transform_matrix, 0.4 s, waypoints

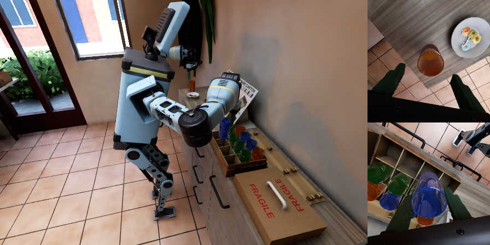R 371 -347 204, 0 1 -100, -66 75 1, 54. L 434 496 142, 0 0 -100, -74 -68 0, 82. Base. Camera 24 -1004 689, 17 81 -56, 97 -23 -3
right matrix: -0.747 -0.664 0.002 0.371 -0.664 0.747 0.009 -0.347 -0.007 0.006 -1.000 0.204; gripper: 0.054
left matrix: 0.676 -0.737 0.001 0.434 -0.737 -0.676 -0.001 0.496 0.002 0.000 -1.000 0.142; gripper: 0.082
base: 0.000 0.000 0.000

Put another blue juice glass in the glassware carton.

right matrix: -0.736 -0.677 0.001 0.365 -0.677 0.736 0.009 -0.348 -0.007 0.006 -1.000 0.151; gripper: 0.049
left matrix: 0.676 -0.737 0.001 0.434 -0.737 -0.676 -0.001 0.495 0.002 0.000 -1.000 0.143
